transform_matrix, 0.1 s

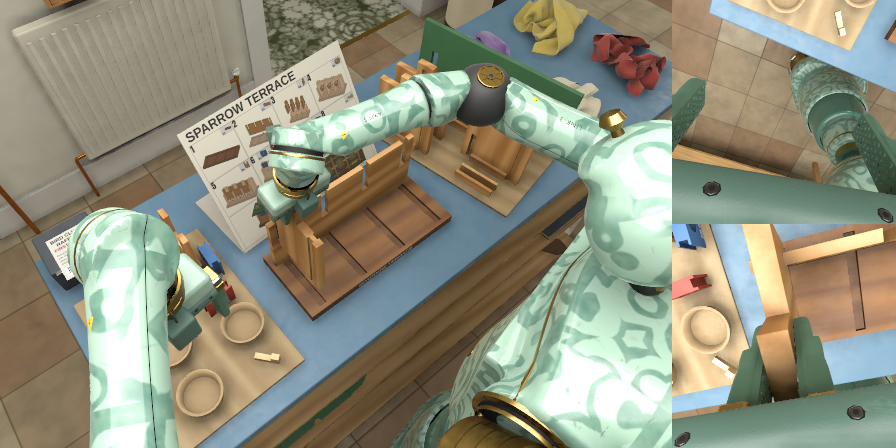R 519 73 252, 21 -4 -98, -16 -99 0, 16. L 403 360 402, 0 0 -100, 0 -100 0, 110. Base. Camera 111 406 1005, 37 -41 -83, -74 -67 0
right matrix: 0.965 -0.164 0.207 0.519 -0.159 -0.986 -0.039 0.073 0.210 0.005 -0.978 0.252; gripper: 0.016
left matrix: 1.000 0.001 0.000 0.403 0.001 -1.000 0.000 0.360 0.000 0.000 -1.000 0.402; gripper: 0.110
base: 0.000 0.000 0.000

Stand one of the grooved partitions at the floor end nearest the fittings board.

right matrix: 0.965 -0.163 0.207 0.518 -0.159 -0.987 -0.039 0.073 0.210 0.005 -0.978 0.248; gripper: 0.000
left matrix: 1.000 0.001 0.000 0.402 0.001 -1.000 0.000 0.360 0.000 0.000 -1.000 0.402
